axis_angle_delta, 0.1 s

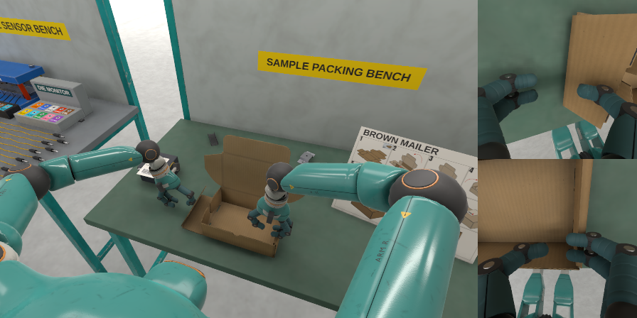R 468 -94 77, 1 8 -100, 1 -100 -8, 21, tips 0 -20 129, 12 19 131, -12 19 131. L 499 221 35, 0 -35 -94, 0 -94 35, 48, tips 0 33 130, 12 -32 131, -12 -32 131. Base. Camera 14 -173 752, 71 26 -65, 34 -94 -1

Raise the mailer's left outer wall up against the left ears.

right position: -0.2 -0.3 -1.5; rotation: 0.95 0.28 -0.13 1.0; gripper: 2.7; thumb: 0.0 0.0 0.0; index: 0.0 0.5 0.2; middle: 0.0 0.6 0.5
left position: 0.1 -2.7 -0.9; rotation: -0.44 0.89 -0.13 0.1; gripper: 4.8; thumb: 0.0 0.0 0.0; index: 0.0 -0.1 0.0; middle: 0.0 0.0 0.0
